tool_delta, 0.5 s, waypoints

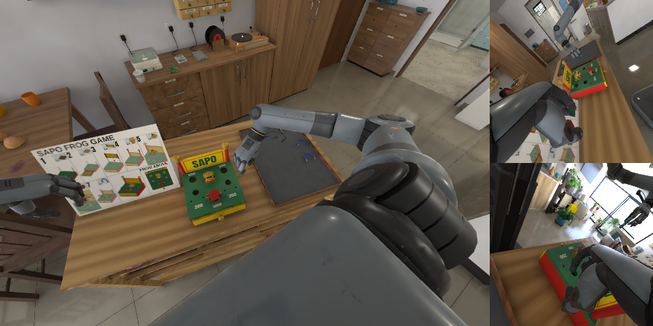R 5 605 412, -7 100 -6, -68 -9 -73, 15, tips 17 25 108, 26 70 109, 6 44 75, -13 41 66. L -468 439 175, 1 100 -1, -73 0 -68, 35, tips 17 -21 123, 26 -72 125, 6 -73 124, -15 -73 121. Base. Head -33 54. Camera 1596, 0 81 59, 100 0 0

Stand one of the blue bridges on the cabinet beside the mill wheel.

R513386508504493582496t500501500i500494500m500500500r500500499 L500500500500500500500t500500500i500500500m500500500r500500500 B500500500 E500500
